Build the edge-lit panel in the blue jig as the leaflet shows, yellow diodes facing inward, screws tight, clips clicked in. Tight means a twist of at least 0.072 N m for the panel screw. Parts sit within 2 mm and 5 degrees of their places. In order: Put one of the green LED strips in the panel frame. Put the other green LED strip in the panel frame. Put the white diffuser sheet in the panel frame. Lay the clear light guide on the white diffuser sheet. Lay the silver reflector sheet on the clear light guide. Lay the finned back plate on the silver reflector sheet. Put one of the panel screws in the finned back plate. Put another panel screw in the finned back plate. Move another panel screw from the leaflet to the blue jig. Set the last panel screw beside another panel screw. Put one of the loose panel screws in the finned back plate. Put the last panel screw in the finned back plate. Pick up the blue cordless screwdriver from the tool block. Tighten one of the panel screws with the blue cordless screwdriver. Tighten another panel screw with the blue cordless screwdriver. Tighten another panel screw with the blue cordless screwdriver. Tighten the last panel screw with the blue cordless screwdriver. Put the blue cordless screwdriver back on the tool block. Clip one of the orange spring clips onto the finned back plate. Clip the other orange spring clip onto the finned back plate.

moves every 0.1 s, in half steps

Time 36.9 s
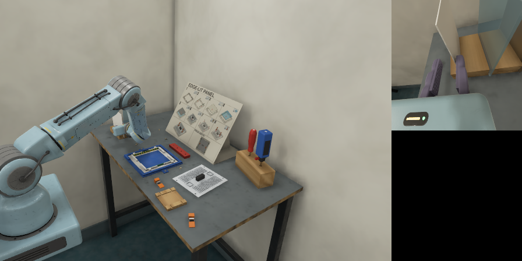C526 R409653577440521577579497562026e437580486

R500500500500500498474
hold
hold
hold
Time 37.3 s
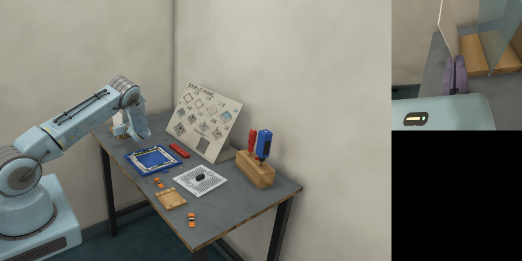C526 R409653577440522577579497561001e437580486

hold
hold
hold
hold
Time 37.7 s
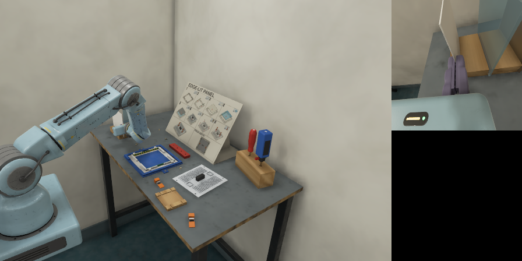C526 R409653577440522577579497561000e437580486

R500486500
R500462498
R498450498498502502500
R497458496493506507500
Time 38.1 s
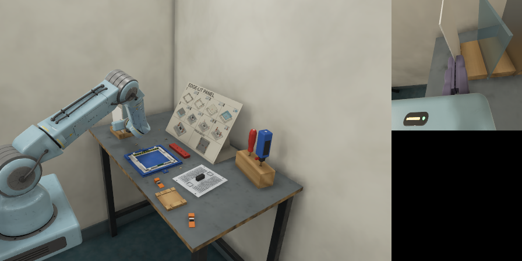C526 R408646577441522578580499561000e436574485

R497466492488512514500
R497462484485518519500
R498462478485522519500
R498466474485524521500
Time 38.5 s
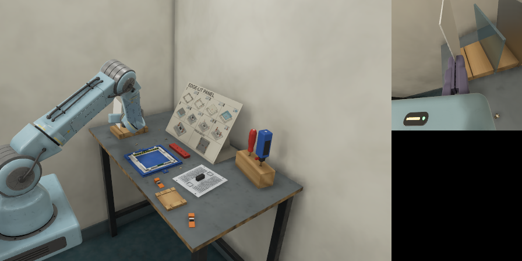C526 R408639574448523582585513550000e435565480

R497474470485526521500
R499478468487528520500
R501482467489528520500
R501486467491528520500
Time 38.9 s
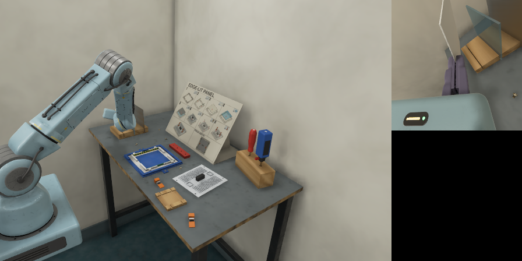C526 R408634566464525590590533527000e434556474

R503490467491528520500
R506494466493528519500
R511496468493530521500
R511500468495530519500
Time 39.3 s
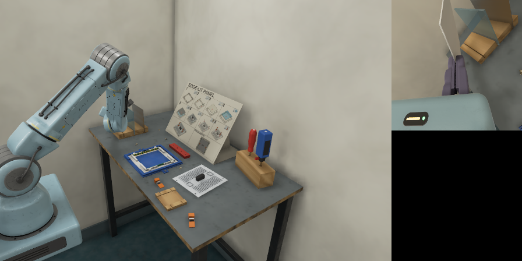C526 R409632559480525595588548505000e433551470

R511502468497530519500e502492489
R515504467499530518500e507498491
R519508466499530518500e507500495
R519510466499532520500e508504497
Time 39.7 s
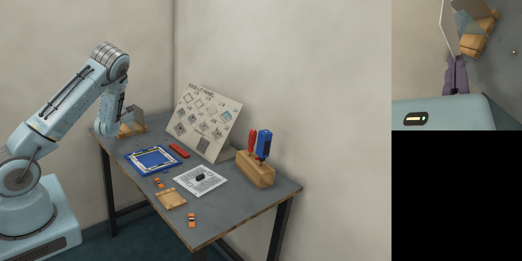C526 R413634552498525597579560486000e433550468

R519512466501532520500e512510500
R521514468501530520500e516514499
R523516468503530520500
R525516467505530519500
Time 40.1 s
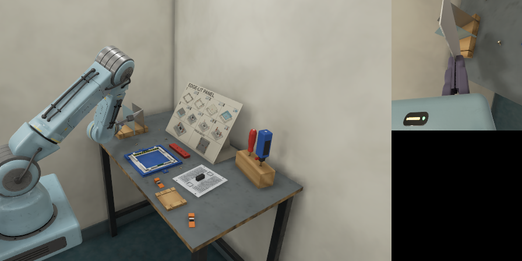C526 R417636545515525596565570472000e437553468

R525518469505528519500
R527520469507528519500
R529522469510528521500
R529522469510528521500e540546497
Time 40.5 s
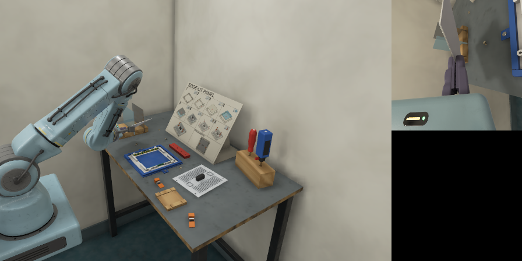C526 R423641538533523592544582463000e443559468

R529524469512528520500e542550497
R530524471512528520500e541554493
R531526470514526522500
R533526468516524522500
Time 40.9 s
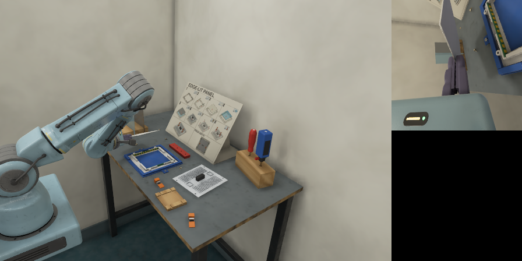C526 R430647531547522585522591465000e452571466

R531526470516524522500
R530526471516522522500
R530526471518522521500
R531526468520520523500e545570466
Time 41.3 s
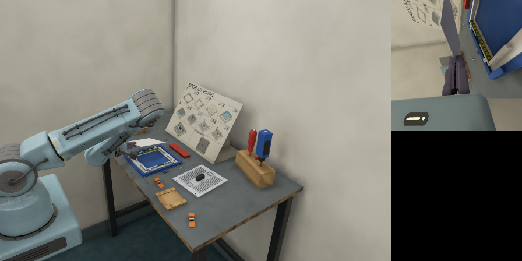C526 R437652524558520579501597474000e460584462

R531526468520518523500e544570458
R531524468522518523500
R524522474519514519500
R517516481515510516500
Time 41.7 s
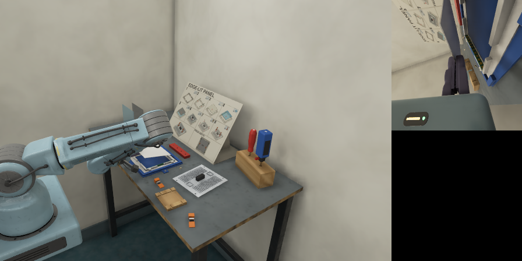C526 R442657519563519575485598488000e469598454

R510510488510506509500
hold
hold
R500500500
R500500500500500502500
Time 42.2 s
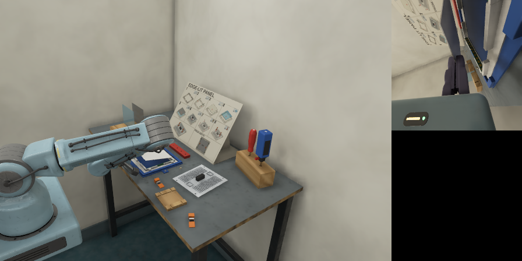C526 R444658517564518574481598493000e470601451

hold
hold
R500510502
R500520502
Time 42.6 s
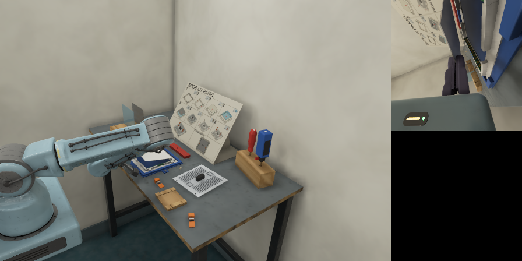C526 R444659517564518574480598493000e470601451

R500522502
R502516500
R506510499
R510504498498502498500
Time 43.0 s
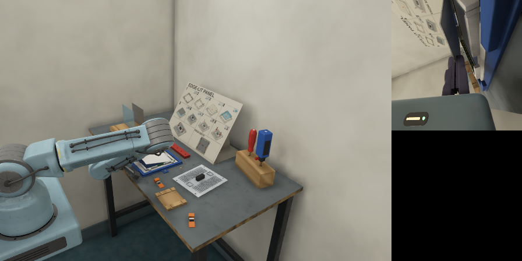C526 R445662517564518574480598493000e470604452

R508506499493500495500
R502510500491498493500
R500508500
R500502500498500498500
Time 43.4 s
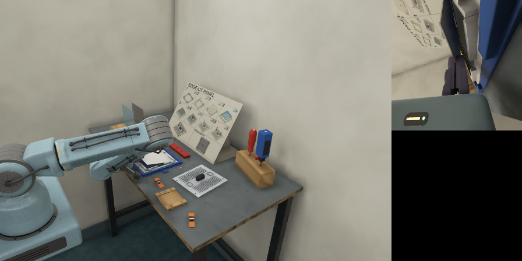C526 R445664517564520574483598489000e470602453

hold
hold
R500500500500500500540
R500500498500500500540
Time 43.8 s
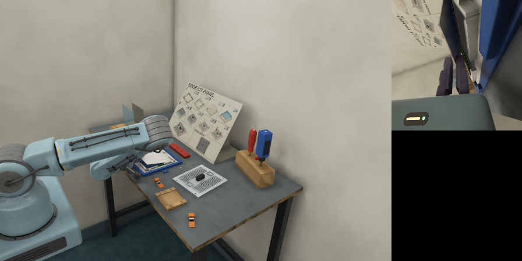C526 R445664517564520574484598488013e469602454

R500500500500500500540
R500500500500500500530
hold
hold
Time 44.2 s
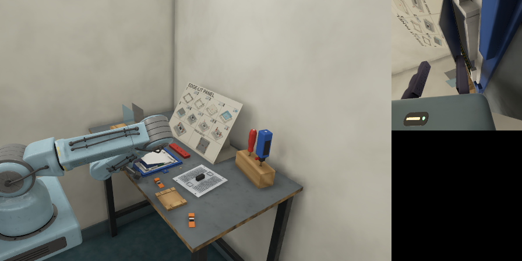C526 R445664517564520574484598488050e469602454

R500502500498500502500
R500504500493500509500e498484498
R498504500487500516500
R498504500485500521500
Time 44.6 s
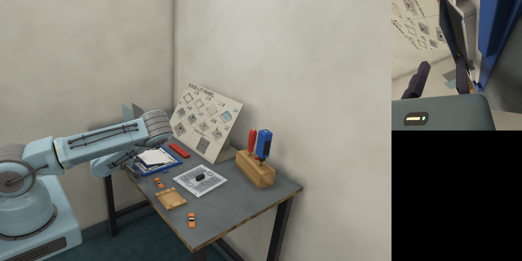C526 R445665517562530572475595482050e469598453

R498506500484500523500
R500506500484500523500e492454491
R498504500484500523500
R498504498482500525500
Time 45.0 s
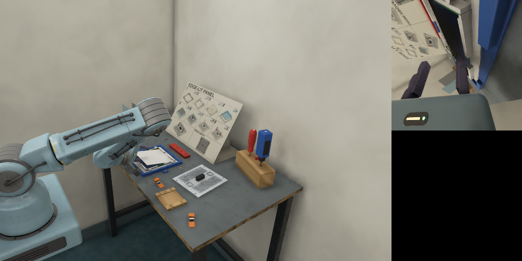C526 R445666517555549567459587471050e467587452

R496506499478500528500e493448481
R498506498478500528500
R497506496480500528500
R495504497484500523500
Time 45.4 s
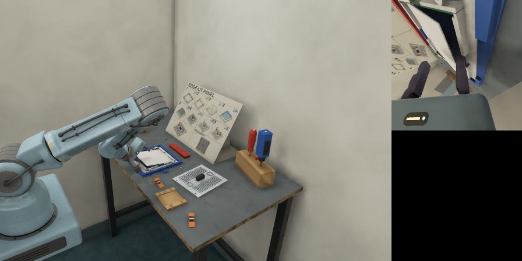C526 R444667517544568558444571459050e465577448

R496504499485500521500
R496504499487500518500e496480489
R497502496489500516500
R497502496487500518500
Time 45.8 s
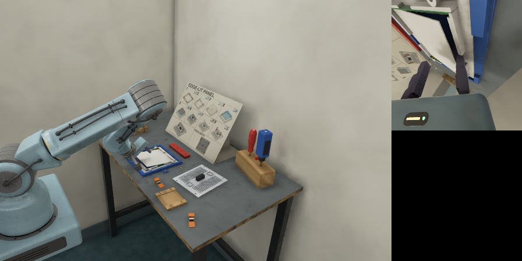C526 R443668516534579551435559452050e464572446

R495502497483500521500
R493502497483500521500e488472498
R493500495487500520500
R495498495492500513500
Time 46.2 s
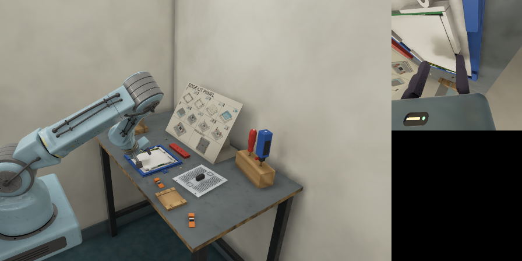C526 R442668515521588542427543447050e462566445

R495498495495500505500
hold
R498500498
hold
hold
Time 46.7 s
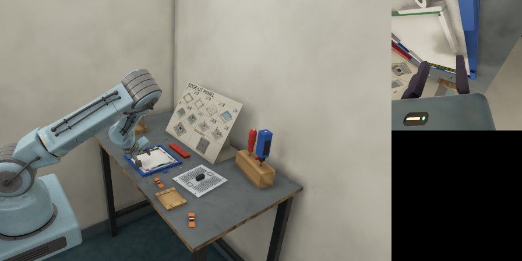C526 R441668515520589541427541446050e460564446

R498484498500500502476
R498472498502500500500
R500476500504494489500
R502488502507490479500e500502502
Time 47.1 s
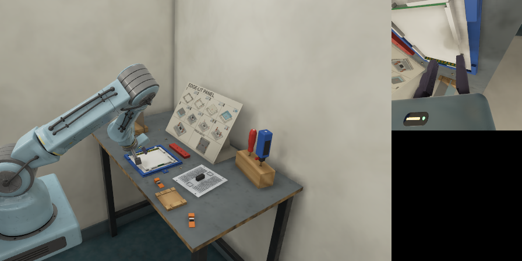C526 R441664515522588543429544445027e459560445

R503492504509486472500e503514508
R501492506511484468500e504516511
R499494508510482466500e503518518
R499496508510482466500e502518522
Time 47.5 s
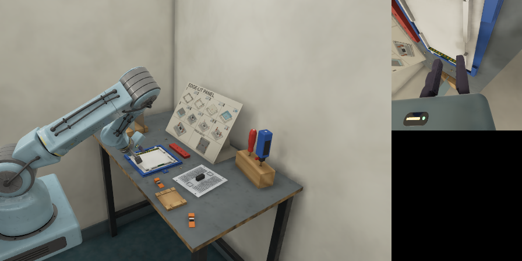C526 R441662516536578552448563442026e459563447

R502496510509482468500e502520522
R500496510507482468500e502520522
R498496512507480468500
R496498515507480468500
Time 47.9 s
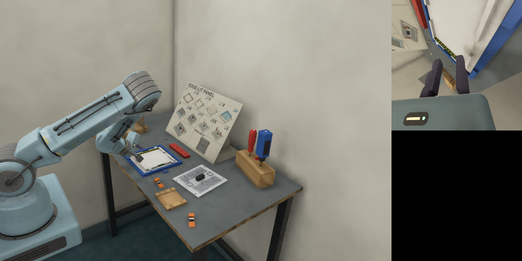C526 R441661518545564562473576441026e459567452

R498498514507480468500
R499498516505478469500e501524518
R497500517505478469500
R495500519505478469500
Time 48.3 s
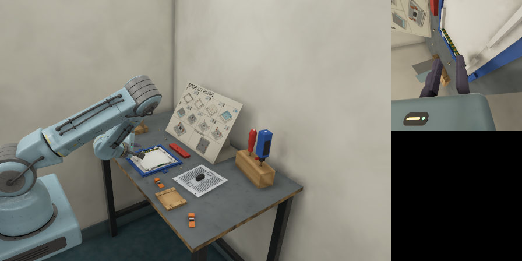C526 R441661521547552571498581442026e459572457

R495500521503476471500
R496498523503476471500
R496500525503476471500e498516514
R494500525503474471500e498514512
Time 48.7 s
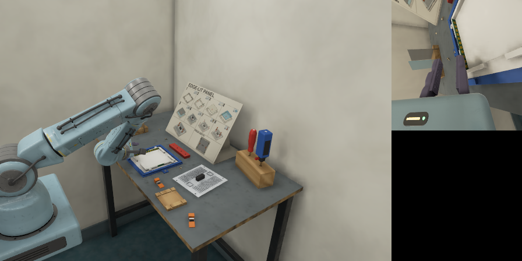C526 R439661527543538582530580447026e458575461

R494500525502474473500e494506513
R494498527502472473500
R495498529502472473500
R495498529502472473500
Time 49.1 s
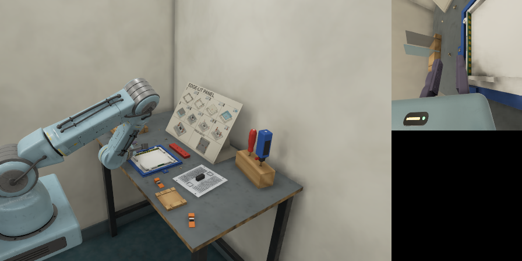C526 R438660533532529590555571457026e456576464

R493498532502472475500
R494496534502472475500
R494496534502472475500
R494496536500470476500
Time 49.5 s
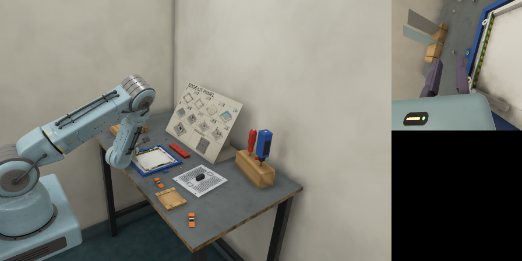C526 R437660540518523596576559472026e452574468

R496494535500470478500
R494494537502470477500
R494494537502468477500e486496515
R496492537501468480500e486494513
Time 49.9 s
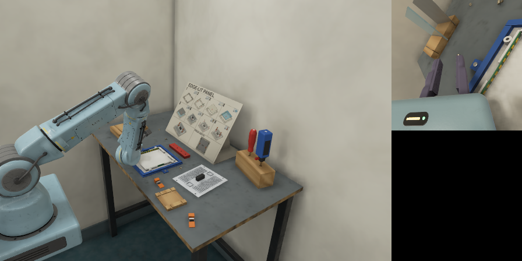C526 R435659548499520598589544492026e448572472

R496490539503468479500e486494513
R497488541503468479500
R496488539503468481500
R499486541505468481500
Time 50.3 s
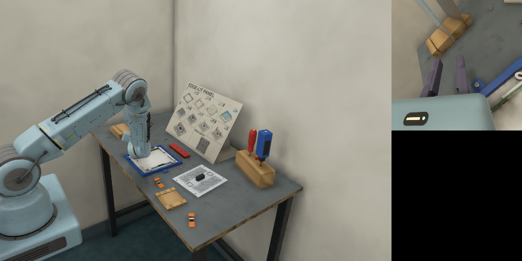C526 R435656556478520596594530515026e445572475

R499488543505468481500
R499486541505468483500
R497484541507466483500
R499486543507466483500
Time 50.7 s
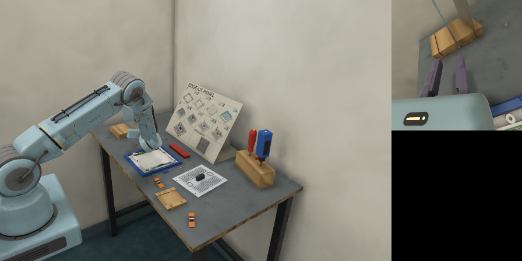C526 R434653566458520589591516539026e442574479

R499486543509468482500
R498486539509470482500
R501488532508476487500
R500492522507482491500
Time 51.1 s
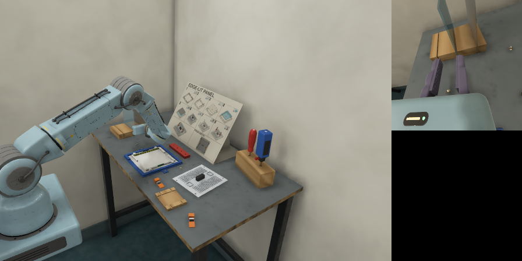C526 R434650574443521579581502558026e440580484

R500498510
R501498504502498498500
hold
hold
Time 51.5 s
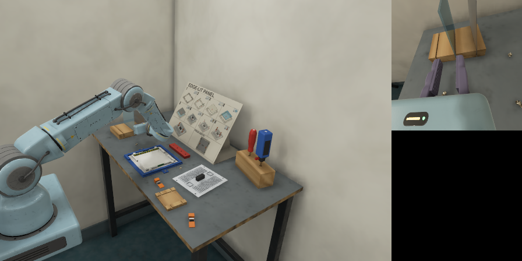C526 R434649576440521577579499562026e440582485

R481510517
R462518537
R454520542500500502500
R464512537
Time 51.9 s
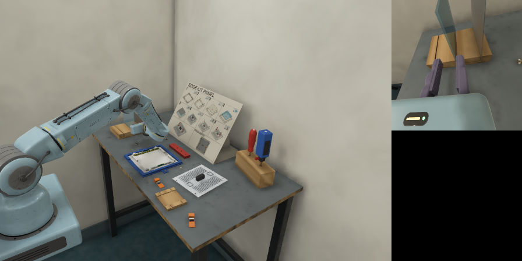C526 R428652582440521577579500562026e436585489

R471508531
R474502527
R478500516
R485500505
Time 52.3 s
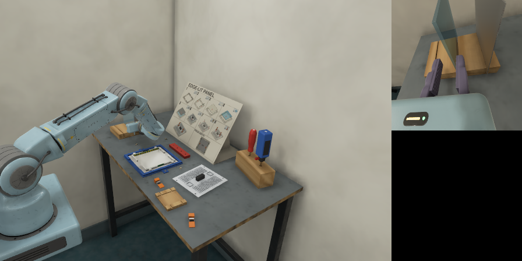C526 R423653587440520577579500562026e433588492

hold
hold
hold
R500500500500500500474
